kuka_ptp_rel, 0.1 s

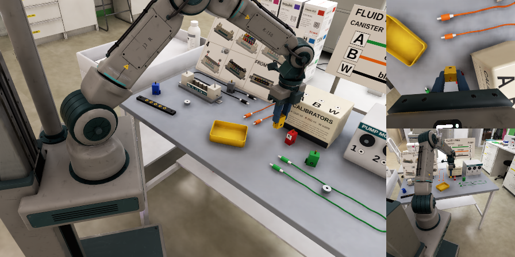R joints -21 41 -25 85 19 58 -117, 638 49 89, 0 0 -100, 95 32 0, 27. Torso joints 534. Base. Camera 162 -617 637, 20 75 -62, 97 -23 4

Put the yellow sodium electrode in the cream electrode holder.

PTP_REL {A1 -0.98, A2 -1.14, A3 -0.65, A4 -0.27, A5 -0.38, A6 1.42, A7 2.69}
GRIP(0.1)
